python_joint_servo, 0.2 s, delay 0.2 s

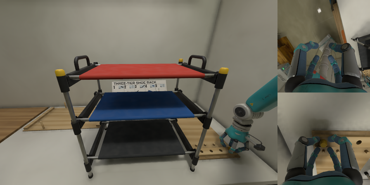R joints 45 69 -115 62 -50 25 137, 294 -619 38, -1 0 -100, 92 39 -1, 32, tips 0 -23 123, 23 0 123, 0 23 123, -23 0 123. L joints 93 73 -68 129 -71 102 76, 331 269 503, 0 19 -98, 100 0 0, 40, tips 0 27 123, 27 0 123, 0 -27 123, -26 0 123. Torso joints 666. Base. Head -26 23. Camera 160 -40 497, 83 -40 -39, -43 -90 0
right.servo_j([0.781, 1.209, -2.000, 1.083, -0.870, 0.437, 2.385])
right.gripper.move(0.032)
right.move_thumb(0.000, -0.023, 0.123)
right.move_index(0.023, 0.000, 0.123)
right.move_middle(0.000, 0.023, 0.123)
right.move_ring(-0.023, 0.000, 0.123)
left.servo_j([1.622, 1.272, -1.182, 2.244, -1.242, 1.781, 1.334])
left.gripper.move(0.040)
left.move_thumb(0.000, 0.027, 0.123)
left.move_index(0.027, 0.000, 0.123)
left.move_middle(0.000, -0.027, 0.123)
left.move_ring(-0.026, 0.000, 0.123)
torso.move(0.666)
base.move(0.000, 0.000, 0.000)
head.move(-0.449, 0.401)

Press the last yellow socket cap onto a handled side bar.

right.servo_j([0.769, 1.198, -1.990, 1.063, -0.862, 0.439, 2.374])
right.gripper.move(0.021)
right.move_thumb(0.000, -0.014, 0.123)
right.move_index(0.015, 0.000, 0.123)
right.move_middle(0.000, 0.015, 0.123)
right.move_ring(-0.015, 0.000, 0.123)
left.servo_j([1.623, 1.270, -1.182, 2.243, -1.242, 1.781, 1.335])
left.move_index(0.026, 0.000, 0.123)
